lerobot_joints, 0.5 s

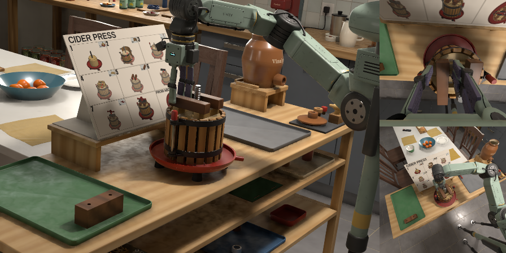R joints 3 116 -81 87 -64 99 74, 594 368 214, 1 0 -100, 23 -97 0, 44. Torso joints 586. Base. Camera -631 1433 657, 70 -64 -31, -65 -75 8
{"j1.pos": 3.3, "j2.pos": 116.2, "j3.pos": -81.5, "j4.pos": 87.1, "j5.pos": -64.3, "j6.pos": 98.9, "j7.pos": 74.2, "grip.pos": 37, "t1.pos": 586.3, "forward.pos": 0.0, "left.pos": 0.0, "turn_left.pos": 0.0}

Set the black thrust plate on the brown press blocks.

{"j1.pos": 2.7, "j2.pos": 118.6, "j3.pos": -79.8, "j4.pos": 83.4, "j5.pos": -62.5, "j6.pos": 102.0, "j7.pos": 72.6, "grip.pos": 55, "t1.pos": 586.4, "forward.pos": 0.0, "left.pos": 0.2, "turn_left.pos": 0.0}
